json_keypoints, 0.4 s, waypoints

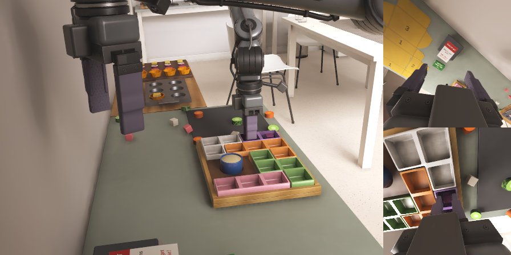R -27 -197 50, -1 0 -100, -27 -96 0, 25. L 394 187 337, 5 4 -100, 22 -98 -3, 94. Base. Camera 462 658 517, -32 -86 -41, -93 37 -7
{"right": {"points": [-26.8, -196.9, 170.2, -21.5, -175.1, 50.2, -33.4, -218.1, 50.2]}, "left": {"points": [388.0, 181.7, 456.7, 406.0, 131.1, 335.2, 381.4, 242.4, 338.7]}, "base": [0.0, 0.0, 0.000]}

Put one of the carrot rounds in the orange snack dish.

{"right": {"points": [-21.0, -237.5, 214.3, -13.7, -208.7, 94.3, -29.6, -266.1, 94.4]}, "left": {"points": [388.0, 181.6, 456.7, 406.0, 131.0, 335.2, 381.4, 242.3, 338.7]}, "base": [-0.2, -0.1, 0.000]}
